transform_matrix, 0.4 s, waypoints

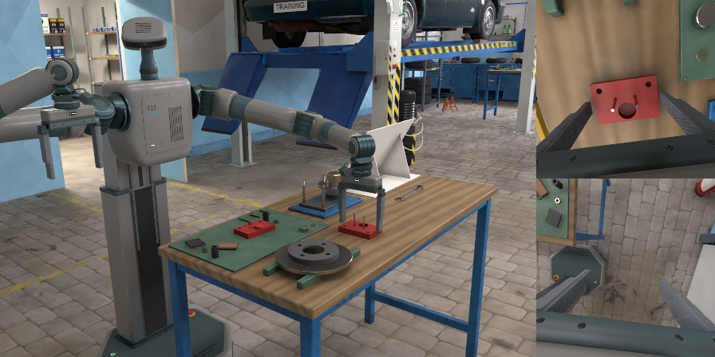R 325 -456 297, 0 0 -100, 0 -100 0, 128. L 772 274 25, 0 0 -100, -100 -1 0, 128. Base. Camera 1609 -1095 621, -65 71 -27, 75 67 -3
right matrix: 1.000 0.000 -0.001 0.325 0.000 -1.000 0.002 -0.456 -0.001 -0.002 -1.000 0.297; gripper: 0.128
left matrix: 0.010 -1.000 0.001 0.772 -1.000 -0.010 0.004 0.274 -0.004 -0.001 -1.000 0.025; gripper: 0.128
base: 0.000 0.000 0.000

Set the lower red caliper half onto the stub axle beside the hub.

right matrix: 1.000 0.000 0.000 0.325 0.000 -1.000 0.001 -0.456 0.000 -0.001 -1.000 0.297
left matrix: 0.000 -1.000 0.002 0.773 -1.000 0.000 0.004 0.274 -0.004 -0.002 -1.000 0.014
base: 0.000 -0.001 -0.001
